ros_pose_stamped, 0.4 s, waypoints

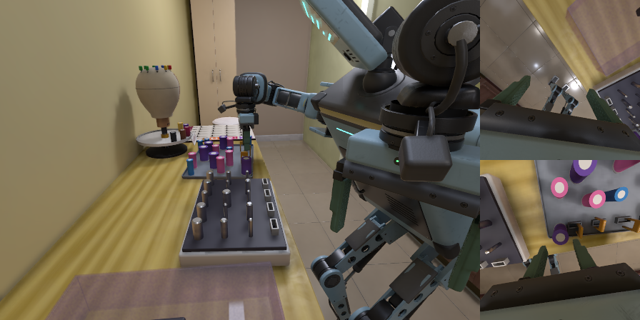R 381 -325 127, -1 0 -100, -20 -98 0, 50. L 403 330 219, 0 0 -100, 48 -88 0, 110. Base. Camera 619 498 414, -23 -90 -38, -97 26 -2
right_pose: {position: {x: 0.3806, y: -0.3252, z: 0.1269}, orientation: {x: -0.995, y: 0.098, z: 0.003, w: 0.000}}
right_gripper: {position: 0.0498}
left_pose: {position: {x: 0.4031, y: 0.3300, z: 0.2189}, orientation: {x: -0.969, y: -0.245, z: -0.002, w: 0.000}}
left_gripper: {position: 0.1100}
base: {forward: 0.0000, left: 0.0000, turn_left: 0.000}

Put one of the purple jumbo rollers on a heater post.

right_pose: {position: {x: 0.3806, y: -0.3269, z: 0.0596}, orientation: {x: -0.995, y: 0.102, z: 0.001, w: 0.000}}
left_pose: {position: {x: 0.4037, y: 0.3310, z: 0.2194}, orientation: {x: -0.970, y: -0.245, z: -0.002, w: 0.000}}
base: {forward: -0.0001, left: -0.0002, turn_left: 0.000}
